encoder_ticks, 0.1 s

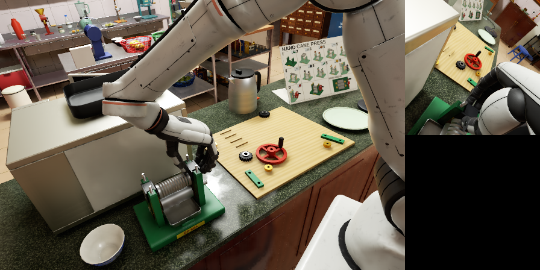R joints -21 23 103 -58 97 110, 536 57 162, 0 0 -100, -31 -95 0, 24, tips 21 45 177, 29 91 178, 5 91 178, -18 85 173, -39 88 155. Torso joints 507. Base. Camera 124 412 626, 58 -59 -56, -75 -66 -9
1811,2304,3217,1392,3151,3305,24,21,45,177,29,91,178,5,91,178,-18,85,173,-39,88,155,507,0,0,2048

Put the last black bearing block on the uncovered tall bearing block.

1810,2305,3216,1392,3152,3305,23,21,45,177,29,91,178,5,91,178,-18,85,173,-39,88,155,507,0,0,2048
